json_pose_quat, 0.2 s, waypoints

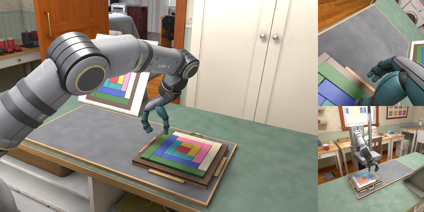R 489 -146 77, -3 -21 -98, 9 97 -21, 46, tips 13 11 105, 18 70 105, 4 70 105. Base. Camera -163 -468 466, 82 41 -39, 45 -89 4
{"arm": {"position": [0.489, -0.146, 0.077], "rotation": [0.009, -0.046, -0.993, 0.107], "gripper": 0.046, "thumb": [0.013, 0.011, 0.105], "index": [0.018, 0.070, 0.105], "middle": [0.004, 0.070, 0.105]}, "base": [0.000, 0.000, 0.000]}

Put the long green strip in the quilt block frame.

{"arm": {"position": [0.489, -0.128, 0.129], "rotation": [0.013, -0.215, -0.975, 0.050], "gripper": 0.044, "thumb": [0.013, 0.010, 0.105], "index": [0.018, 0.067, 0.105], "middle": [0.004, 0.067, 0.105]}}
